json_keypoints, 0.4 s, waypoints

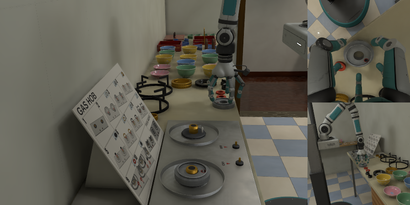R 391 -64 47, 0 0 -100, 100 1 0, 106, tips 0 -61 146, 58 -19 147, 36 49 146, -36 49 147, -58 -19 147. Base. Camera 505 1265 521, 13 -93 -35, -99 -13 -4
{"arm": {"points": [391.4, -64.2, 166.9, 327.9, -64.7, 47.2, 453.9, -63.3, 46.7], "thumb": [0.0, -61.1, 146.3], "index": [58.0, -19.2, 146.5], "middle": [35.6, 49.4, 146.4], "ring": [-35.7, 49.4, 146.7], "little": [-58.0, -18.9, 146.6]}, "base": [0.0, 0.0, 0.000]}

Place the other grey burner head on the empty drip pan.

{"arm": {"points": [392.3, -65.7, 136.5, 334.7, -66.2, 16.7, 449.0, -64.9, 16.4], "thumb": [0.0, -53.4, 146.3], "index": [51.4, -16.7, 146.5], "middle": [31.6, 43.3, 146.4], "ring": [-31.7, 43.9, 146.7], "little": [-51.5, -16.3, 146.6]}, "base": [-0.2, 0.2, 0.000]}
